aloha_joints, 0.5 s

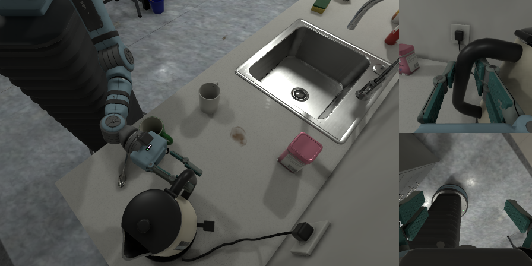R joints 69 0 46 0 -115 0, 554 -210 216, 0 0 -100, 0 -100 0, 120. L joints 26 19 68 -60 -53 -99, 546 542 175, 51 85 -13, 86 -51 4, 31. Torso joints 490. Camera 681 564 658, -47 0 -88, 0 100 0
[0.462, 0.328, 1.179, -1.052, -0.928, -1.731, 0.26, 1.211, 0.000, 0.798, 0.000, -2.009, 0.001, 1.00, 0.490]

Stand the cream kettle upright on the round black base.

[0.441, 0.314, 1.152, -1.105, -0.897, -1.587, 0.00, 1.198, 0.004, 0.828, 0.004, -2.025, -0.002, 1.00, 0.490]
